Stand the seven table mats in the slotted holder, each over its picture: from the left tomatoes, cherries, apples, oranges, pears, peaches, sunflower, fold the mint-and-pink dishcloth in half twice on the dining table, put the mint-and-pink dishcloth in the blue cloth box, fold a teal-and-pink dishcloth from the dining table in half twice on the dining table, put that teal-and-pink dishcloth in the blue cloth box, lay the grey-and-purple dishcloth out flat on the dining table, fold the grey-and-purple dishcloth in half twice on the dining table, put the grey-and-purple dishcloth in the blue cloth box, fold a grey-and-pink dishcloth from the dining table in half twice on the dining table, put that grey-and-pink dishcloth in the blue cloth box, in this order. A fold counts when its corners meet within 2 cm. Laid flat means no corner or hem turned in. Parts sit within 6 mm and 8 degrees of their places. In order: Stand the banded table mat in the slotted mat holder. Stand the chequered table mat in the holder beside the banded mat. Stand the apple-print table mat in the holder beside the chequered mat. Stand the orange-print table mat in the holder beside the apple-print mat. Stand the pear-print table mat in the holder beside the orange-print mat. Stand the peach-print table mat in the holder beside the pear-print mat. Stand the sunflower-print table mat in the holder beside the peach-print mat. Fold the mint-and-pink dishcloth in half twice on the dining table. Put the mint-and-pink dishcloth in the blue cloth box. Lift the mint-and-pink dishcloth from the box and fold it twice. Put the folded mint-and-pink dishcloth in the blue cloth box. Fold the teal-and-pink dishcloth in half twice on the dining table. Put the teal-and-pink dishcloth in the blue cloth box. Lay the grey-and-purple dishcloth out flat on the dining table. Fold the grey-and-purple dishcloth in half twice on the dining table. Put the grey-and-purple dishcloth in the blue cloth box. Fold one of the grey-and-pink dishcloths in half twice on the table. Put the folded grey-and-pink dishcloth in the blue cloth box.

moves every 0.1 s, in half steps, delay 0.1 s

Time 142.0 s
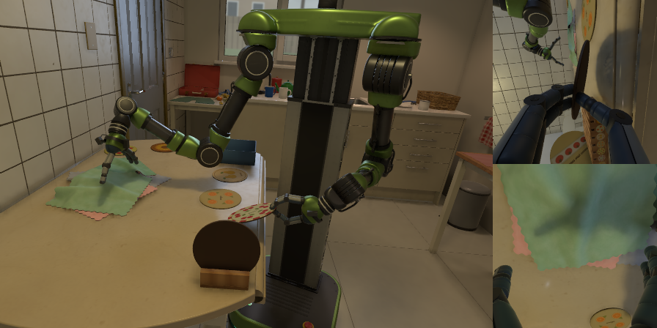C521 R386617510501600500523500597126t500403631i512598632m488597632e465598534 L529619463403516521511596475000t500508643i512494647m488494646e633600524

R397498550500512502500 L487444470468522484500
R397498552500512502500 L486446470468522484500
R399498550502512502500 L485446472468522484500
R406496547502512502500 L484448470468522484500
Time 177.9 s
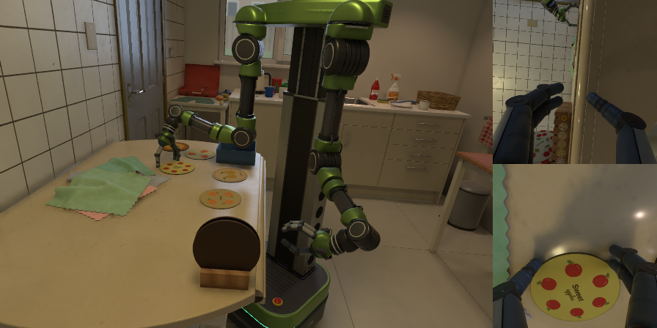C521 R414639597500600501554499584101t500441645i512558646m488558646e506598592 L541642459407500538500600499034t500526645i512475647m488475647e580598519

R553502442500492498500
R554502440500492500500
R554502440500492500500
R554502440500492498500
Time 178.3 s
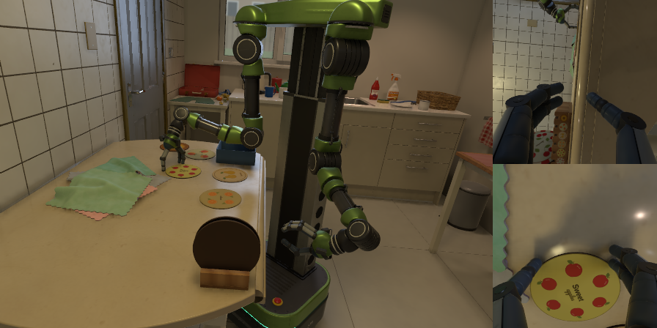C521 R423639587500600502550499586100t500441645i512558646m488558646e516598591 L541642459407500538500600499034t500526645i512475647m488475647e580598519

R551502444500492498500
R549502447
R542502457500494500500
R530502469
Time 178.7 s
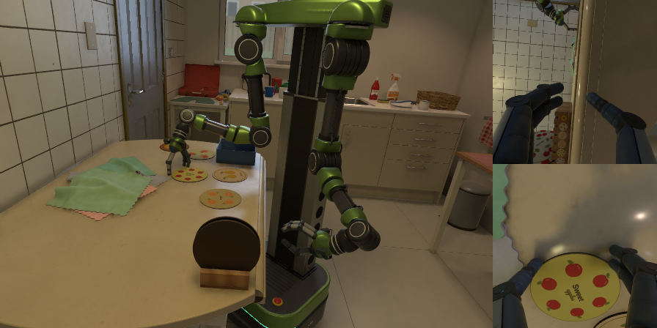C521 R432639577500600502547499588100t500441645i512558646m488558646e524596593 L541642459407500538500600499034t500526645i512475647m488475647e580598519

R516502484
R509502493
hold
R502502500
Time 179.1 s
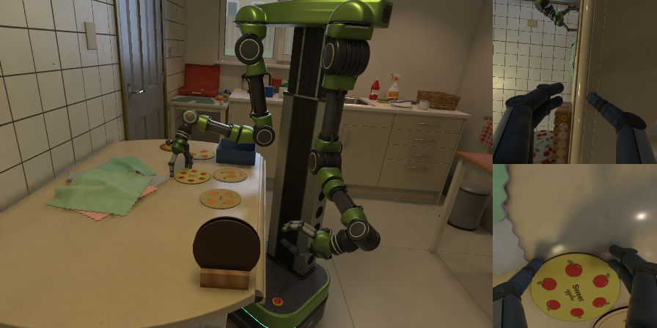C521 R433639575500600502546499589100t500441645i512558646m488558646e526596594 L541642459407500538500600499034t500526645i512475647m488475647e580598519

hold
Lt500504500i500496500m500496499
R500498502 L500492502498502500500t500512500i500487500m500488499
R500494502500500498500 L500484502494506501500t500520500i500480500m500480500
R498486504 L498466504488512501500t500525500i500475500m500475500
